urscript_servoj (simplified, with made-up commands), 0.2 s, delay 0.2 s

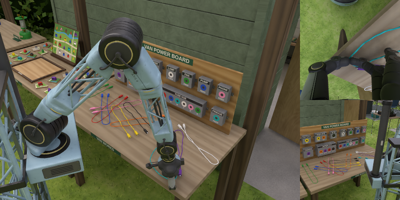R joints 37 38 15 130 -4 6 -93, 551 -162 15, 17 9 -98, 29 95 14, 0, tips 0 -12 157, 30 106 171, 0 8 160, -30 107 171. Torso joints 533. Base. Camera 178 -888 985, 29 79 -54, 94 -34 1
servoj([0.6380, 0.6663, 0.2701, 2.2659, -0.0748, 0.1094, -1.6285])
rq_move(255)
set_thumb([0.000, -0.012, 0.157])
set_index([0.030, 0.106, 0.171])
set_middle([0.000, 0.008, 0.160])
set_ring([-0.030, 0.107, 0.171])
set_torso([0.533])
set_base([0.000, 0.000, 0.0000])

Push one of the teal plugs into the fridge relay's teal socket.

servoj([0.6547, 0.6108, 0.2909, 2.2737, -0.0727, 0.1556, -1.6226])
rq_move(207)
set_thumb([0.000, -0.027, 0.158])
set_index([0.030, 0.125, 0.156])
set_middle([0.000, 0.024, 0.160])
set_ring([-0.030, 0.125, 0.157])
set_base([0.000, 0.000, -0.0006])
